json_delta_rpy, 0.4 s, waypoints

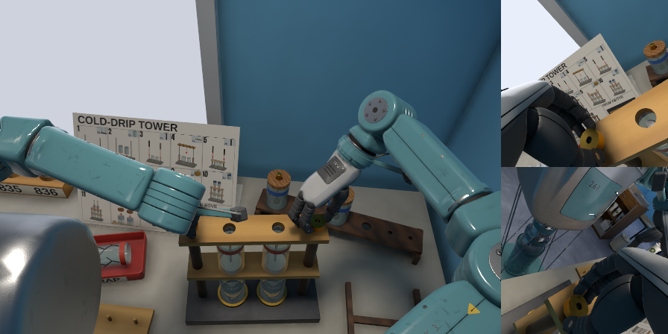R 442 -293 308, 0 1 -100, -52 85 1, 27, tips 15 25 125, 24 67 125, 6 67 125. L 408 -67 308, 0 0 -100, -94 -34 0, 24, tips 15 -27 124, 23 -66 125, 6 -66 125. Base. Camera 15 -220 894, 68 8 -73, 12 -99 1

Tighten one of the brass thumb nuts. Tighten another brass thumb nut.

{"right": {"position": {"x": 0.6, "y": -0.4, "z": -0.6}, "rotation": {"roll": -0.6, "pitch": -0.1, "yaw": -44.0}, "grip": 0.07, "thumb": {"thumb_x": 2.8, "thumb_y": 27.5, "thumb_z": -9.8}, "index": {"index_x": -1.3, "index_y": -12.0, "index_z": -3.4}, "middle": {"middle_x": -0.2, "middle_y": -12.0, "middle_z": -4.8}}, "left": {"position": {"x": 0.3, "y": -0.1, "z": -0.9}, "rotation": {"roll": -0.3, "pitch": -0.3, "yaw": -42.6}, "grip": 0.07, "thumb": {"thumb_x": 2.7, "thumb_y": -25.0, "thumb_z": -8.2}, "index": {"index_x": -0.9, "index_y": 11.7, "index_z": -3.3}, "middle": {"middle_x": 0.0, "middle_y": 11.7, "middle_z": -4.6}}}
